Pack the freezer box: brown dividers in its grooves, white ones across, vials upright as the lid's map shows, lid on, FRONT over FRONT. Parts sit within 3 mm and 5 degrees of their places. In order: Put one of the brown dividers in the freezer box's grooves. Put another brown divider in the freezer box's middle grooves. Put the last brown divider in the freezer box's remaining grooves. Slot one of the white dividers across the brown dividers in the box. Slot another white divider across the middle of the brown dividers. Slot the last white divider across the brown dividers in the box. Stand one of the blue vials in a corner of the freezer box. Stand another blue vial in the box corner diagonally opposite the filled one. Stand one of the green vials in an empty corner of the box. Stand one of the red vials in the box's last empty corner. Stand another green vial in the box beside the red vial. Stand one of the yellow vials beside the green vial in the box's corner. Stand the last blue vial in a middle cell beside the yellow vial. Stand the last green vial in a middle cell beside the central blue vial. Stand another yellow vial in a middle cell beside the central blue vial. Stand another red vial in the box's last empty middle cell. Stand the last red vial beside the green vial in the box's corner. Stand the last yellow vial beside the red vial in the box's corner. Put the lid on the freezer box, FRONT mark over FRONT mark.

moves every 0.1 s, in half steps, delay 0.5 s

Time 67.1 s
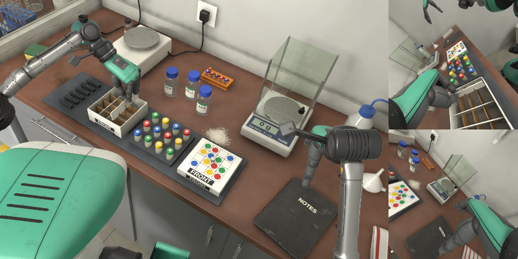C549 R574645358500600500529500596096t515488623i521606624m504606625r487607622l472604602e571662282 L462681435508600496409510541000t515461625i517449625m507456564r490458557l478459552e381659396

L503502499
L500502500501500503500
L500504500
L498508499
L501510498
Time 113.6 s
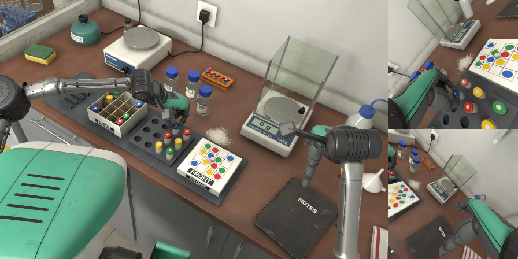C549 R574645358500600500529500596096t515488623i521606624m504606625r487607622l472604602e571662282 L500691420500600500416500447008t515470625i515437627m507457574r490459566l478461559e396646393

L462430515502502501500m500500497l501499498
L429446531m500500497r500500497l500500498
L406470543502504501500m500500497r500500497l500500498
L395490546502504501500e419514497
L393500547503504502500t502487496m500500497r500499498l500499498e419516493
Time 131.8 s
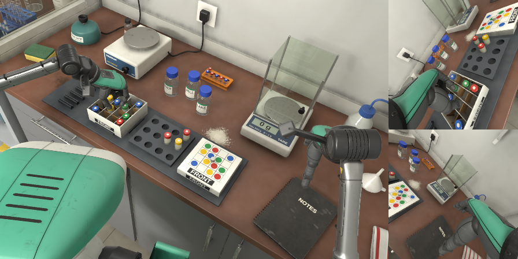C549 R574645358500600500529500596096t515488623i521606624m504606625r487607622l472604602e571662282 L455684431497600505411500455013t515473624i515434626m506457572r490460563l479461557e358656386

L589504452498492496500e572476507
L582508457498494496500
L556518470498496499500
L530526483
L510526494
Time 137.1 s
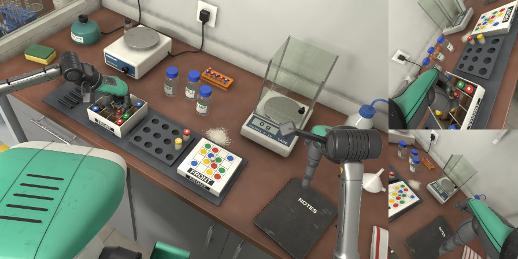C549 R574645358500600500529500596096t515488623i521606624m504606625r487607622l472604602e571662282 L455690430499600505409501460007t515469624i516439626m506455563r490458556l478458551e357659387

L498502499500502500500t500501500i500498500
L500502500500500500500t501502500i500498500e498496499
L500500500t500503500i499497500e499492497
L501494498500496500500i499497500m500500501
L499488497t500501500i500496500m500500502r500501502l500501501
L499484497500498500500t500499500i500499500r500501504l500502504
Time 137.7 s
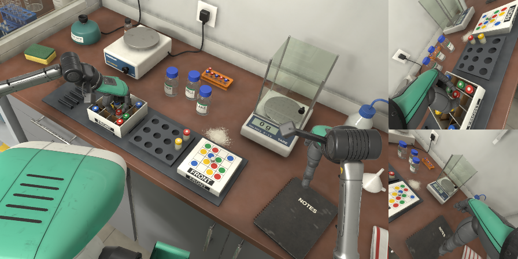C549 R574645358500600500529500596096t515488623i521606624m504606625r487607622l472604602e571662282 L455690430499600505409501458010t514471624i516437626m506455563r490458556l478458551e357659387

L505476499m500503505r500503504l501503504
L531476490500498500500i500501499m500502505r500501506l501501505
L561480482498496499500m500500503
L587488473497494501500m500500502r500499503l500500503
L601496468497494501500m500500502r500500502e581470523
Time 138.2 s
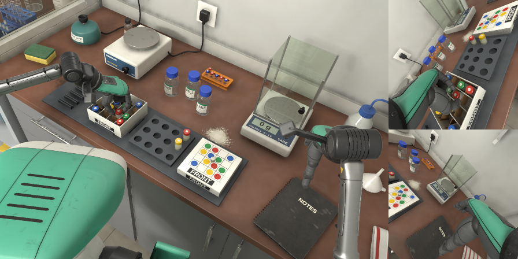C549 R574645358500600500529500596096t515488623i521606624m504606625r487607622l472604602e571662282 L455689430499600505410501457015t515474624i515433626m506455565r490459557l478459551e357657386

L608500465498492499500m500500502r500500502l500500502e586470519
L608500467499492497500m500500502e591474515
L608498467499492497500m500500502e592476509
L607498466498492499500m500500502e597478503
L604502467498492499500e593486498
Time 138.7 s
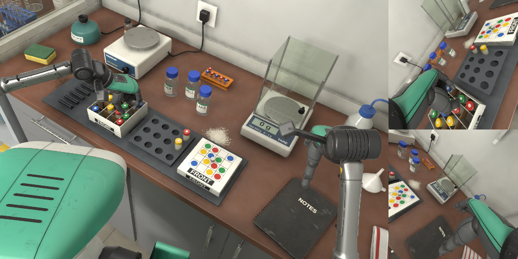C549 R574645358500600500529500596096t515488623i521606624m504606625r487607622l472604602e571662282 L466684427499600504411501454012t515473624i515433625m507457569r490460564l479460557e366654390

L596508469497494498500m500499502e588494495
L567518479499496497500
L536526489
L514526496
L503520499
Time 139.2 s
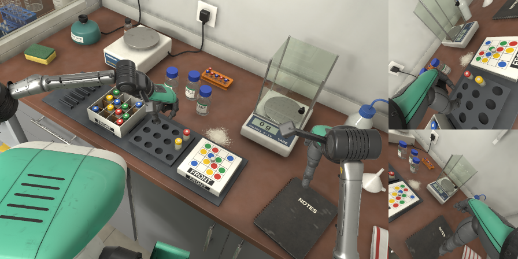C549 R574645358500600500529500596096t515488623i521606624m504606625r487607622l472604602e571662282 L494684418499600501414500449012t515473624i515433625m507458572r490460566l478460559e390647393

L500512500
hold
hold
L498500499
hold
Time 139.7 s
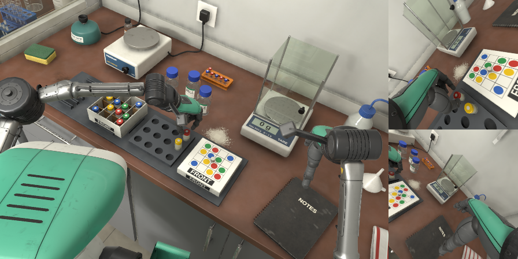C549 R574645358500600500529500596096t515488623i521606624m504606625r487607622l472604602e571662282 L509689414500600500416500446013t515473624i515433625m507457574r490460566l478460559e404647393

hold
hold
hold
hold
L497498501
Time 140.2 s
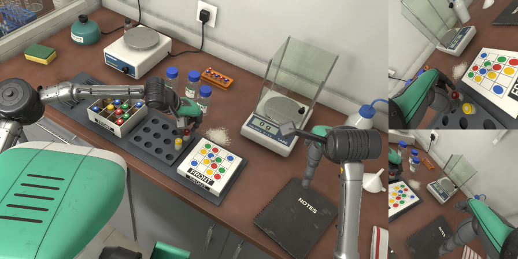C549 R574645358500600500529500596096t515488623i521606624m504606625r487607622l472604602e571662282 L510691414500600500416500446013t515473624i515433625m507457574r490460566l478460559e404648393

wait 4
L499500502t500495500i500504500
L499500502500502500500
L499500502498504499500t500495500i500504500
L498498499498504499500t500499500i499500500
L498492499t501495499i501504499m500500499
L498480499t501491497i501509497m500500497r500500497l501500498
L500454500t501490497i502510497
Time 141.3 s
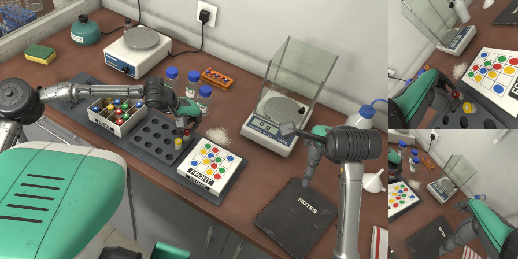C549 R574645358500600500529500596096t515488623i521606624m504606625r487607622l472604602e571662282 L509691414500600501416500446009t515470624i515435625m507457574r490460566l478460559e404648393

L494432503502502501500t501490497i502510497m500500497r500500497l501500497e502472488
L469428519502506501500m500500497r500500497
L440442537502512501500i501510497m500500497r500500497l500500498
L417468552500522500500t501489497i501511497m500500497r500500497l500500498
L406490559502528501500m500500497r500500497l500500498
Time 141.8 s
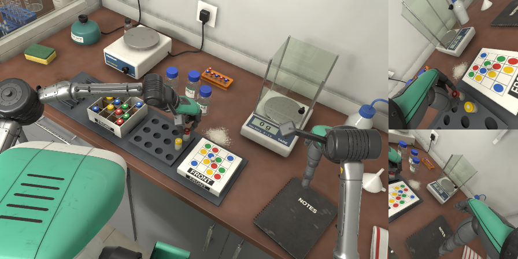C549 R574645358500600500529500596096t515488623i521606624m504606625r487607622l472604602e571662282 L509688414500600500415500448006t515468624i515437625m507457572r490460564l479460558e404647393

L404500560503530502500m500500497l500499498e431528509
L405498558503532502500m500500497r500499498l500499498e438526504
L405498558502532501500e448526503
L404500560502532501500m500499498l500499498
L405498561503532502500r499499499
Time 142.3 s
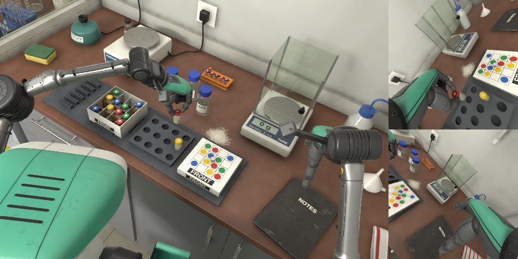C549 R574645358500600500529500596096t515488623i521606624m504606625r487607622l472604602e571662282 L496675422500600501409501458006t515468624i516437625m507457568r490460560l479460555e392648394

L410502557503532502500
L429504544503528502500
L450508531502522501500m500499499r500498499
L472510516502514501500
L486512508
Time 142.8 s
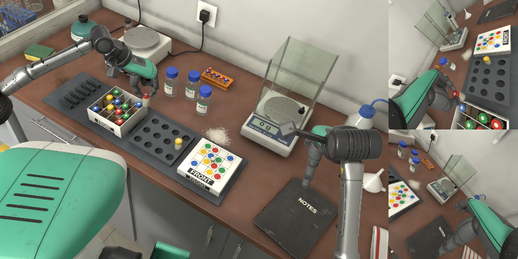C549 R574645358500600500529500596096t515488623i521606624m504606625r487607622l472604602e571662282 L471674438500600504401501485006t515468624i516437625m507456564r490459557l478459552e379655395

L496508502
L499504502
hold
hold
hold
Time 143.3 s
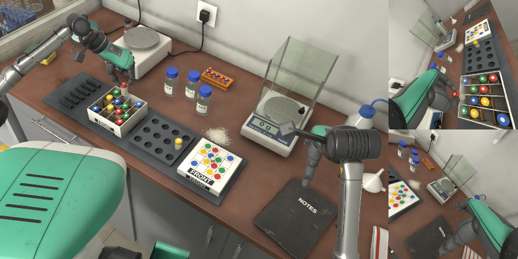C549 R574645358500600500529500596096t515488623i521606624m504606625r487607622l472604602e571662282 L457676447501600506400500504007t515468624i516437625m507455563r490457556l478458551e377659395

L498512496504500498500e483504497
L497526494506498497500e469510494
L496540495505498496500e471518498
L498544499e480520498
L499542502
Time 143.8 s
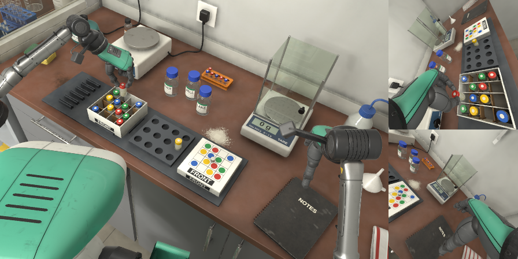C549 R574645358500600500529500596096t515488623i521606624m504606625r487607622l472604602e571662282 L456678448500600507400500504007t515468624i516437625m507455562r490457556l478458551e376659395

L499530502
L500520500
L500512500
hold
hold
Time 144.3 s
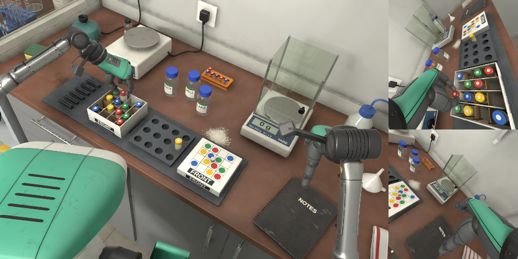C549 R574645358500600500529500596096t515488623i521606624m504606625r487607622l472604602e571662282 L455686447502600510400502503007t515468624i516437625m507455562r490457556l478458551e371662394

Lt501492498i501508498
L500500500500498500500t500497499i500503499
Lt500501500i500499500
L500500500500502500500t500501500i500499500
L500500500500500500500t500502500i500498500
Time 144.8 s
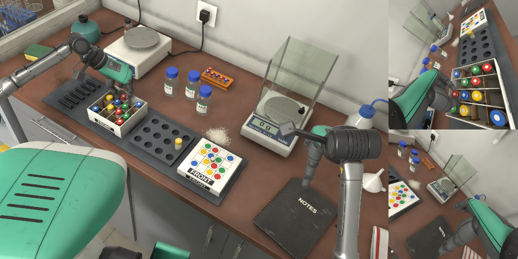C549 R574645358500600500529500596096t515488623i521606624m504606625r487607622l472604602e571662282 L455690447502599510400502503007t515468624i516437625m507455562r490457556l478458551e370665394

hold
L500496496500496500500
L499492495t500502500m500501504r500501504l500500502
L499484495m500502507l500501503
L503478495500498500500m500502507r500502507l501502506
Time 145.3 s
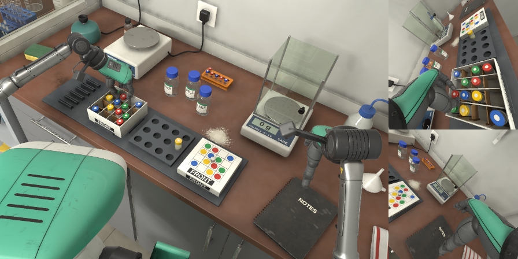C549 R574645358500600500529500596096t515488623i521606624m504606625r487607622l472604602e571662282 L455690447502600510400502503010t515470624i515435625m507455562r490457556l478458551e370665394

L521476480500494500500m500502504
L541480464497488501500m499501503r500499503l500500503
L560486447497480501500m499500502r500500502l500500502e512478500
L573494436496474500500m500500502l500500502e514474499
L576498431496470500500m500500502
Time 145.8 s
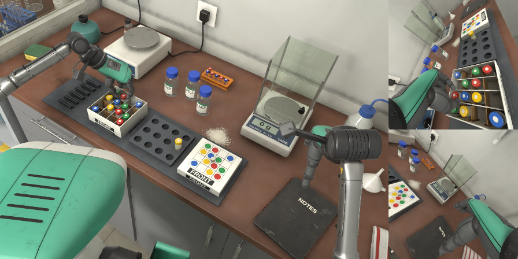C549 R574645358500600500529500596096t515488623i521606624m504606625r487607622l472604602e571662282 L455688447502600510400502501012t515472624i515434625m507456568r490458560l478459553e369664394

L578500432496470500500m500499502r500501501
L578500432496470500500
L578500432494470499500m500499501r500500501e546466501
L576498431495470497500m500499501
L576500431497470498500
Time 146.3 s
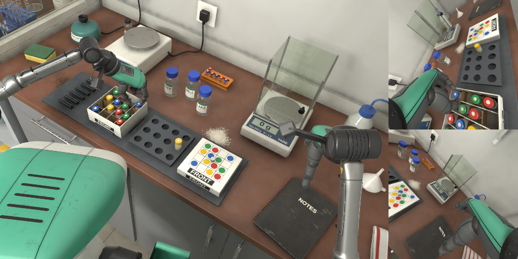C549 R574645358500600500529500596096t515488623i521606624m504606625r487607622l472604602e571662282 L469684435501600507401502485011t515472624i515434625m506458572r490459565l478460559e372659394

L574504434496470500500
L569508440496472500500
L549516459497482498500e545482493
L527524476
L508524491
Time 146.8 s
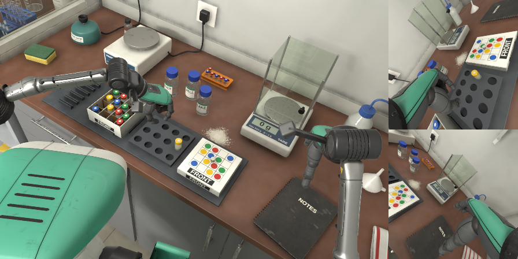C549 R574645358500600500529500596096t515488623i521606624m504606625r487607622l472604602e571662282 L489684417500600503409501459012t515472624i515434625m506457574r490460566l478460559e383652394

L502520497500500500500
L500510500
L500504500
hold
hold
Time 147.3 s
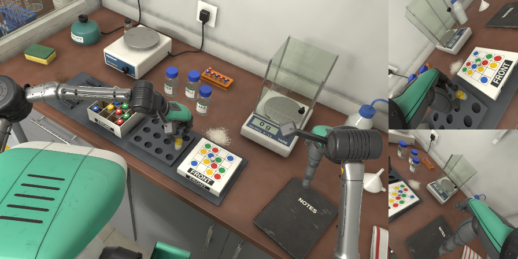C549 R574645358500600500529500596096t515488623i521606624m504606625r487607622l472604602e571662282 L503688406500600500416500445012t515472624i515434625m506456574r490460566l478460559e396646393

hold
L499500502500502500500t501495500i500504500
L497500501500504500500
L498498499500504500500t500496500i500504500
Lt500499500i500501500
L500492500500502500500t500496499i500505499m500500499r500500499
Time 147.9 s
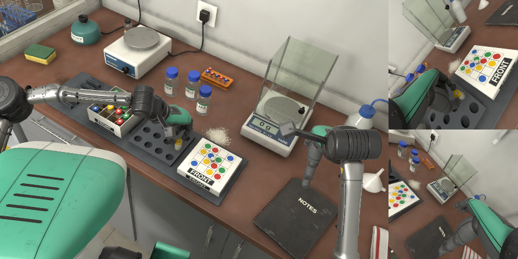C549 R574645358500600500529500596096t515488623i521606624m504606625r487607622l472604602e571662282 L503691405500600500416500445012t515472624i515434625m506456574r490460566l478460559e397648394

L500482500m500500497r500500497l500500498
L498458499t500494499i501506499
L493438501m500500497r500500497l501500497
L469432510500506500500m500500497r500500497
L444442521498514499500i501506498m500500497l501499498e453496498
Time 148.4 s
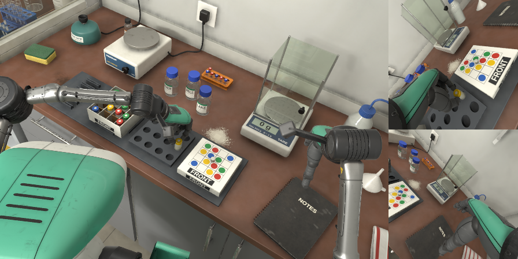C549 R574645358500600500529500596096t515488623i521606624m504606625r487607622l472604602e571662282 L502690405500600500415500448007t515469625i515437626m506456574r490460566l478460559e396648394

L419464532496524500500t501494498m500500497r500499498l500499498e430512502
L408486537496532500500m500500497r500499498e422530504
L404500540496536500500t501492498i501506498l500500498e420542503
L405500538496536500500i501508498m500500498r500499498l500500498e429540499
L406498536496534500500t501490497i501509497m500499498l500499498
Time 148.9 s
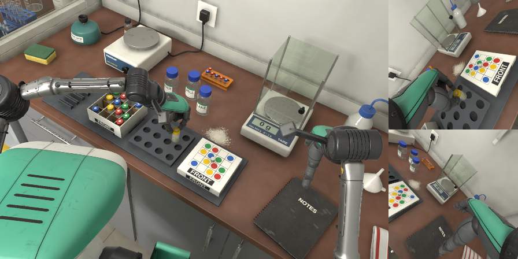C549 R574645358500600500529500596096t515488623i521606624m504606625r487607622l472604602e571662282 L498678407500600500413500450006t515468625i516437626m507456570r490460561l479460556e395645393

L405500538496534500500i501510497m500499498r499499498
L405500538496536500500t500489497i501511497m500499498r499499498l500499499
L410502536496536500500l500500499
L428504530497532501500m500500499e480516495
L450508522497524501500t501489497r500499499e487506495
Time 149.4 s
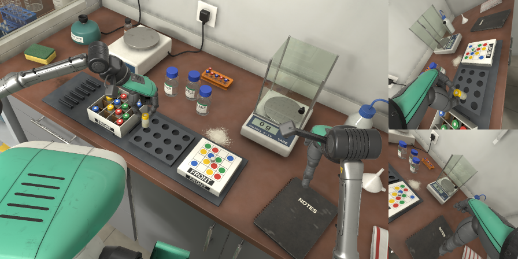C549 R574645358500600500529500596096t515488623i521606624m504606625r487607622l472604602e571662282 L472675417500600496402500479006t515468624i516438625m507456565r490458558l478459553e372654393

L473510510499514502500e496506500
L488512505e496510500
L496510502e498502499
Le500500500
hold
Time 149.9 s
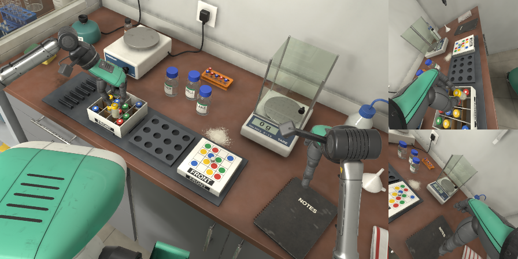C549 R574645358500600500529500596096t515488623i521606624m504606625r487607622l472604602e571662282 L452676425500600494400501508006t515467624i515438625m507455563r490457556l478458551e364661391

hold
hold
L499500497
hold
hold
